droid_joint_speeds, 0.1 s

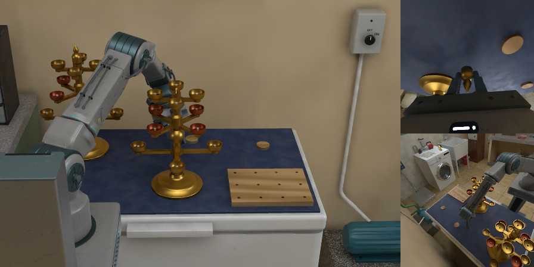R joints 26 61 12 68 -35 68 135, 603 -277 64, -30 -28 -91, 69 -72 -1, 29. Torso joints 605. Base. Camera -1047 -278 1019, 87 -4 -49, -4 -100 1

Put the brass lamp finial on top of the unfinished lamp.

[-0.01, -0.36, 0.00, -0.01, 0.14, 0.32, -0.18, 0.83, -0.001, 0.000, 0.000, 0.00]
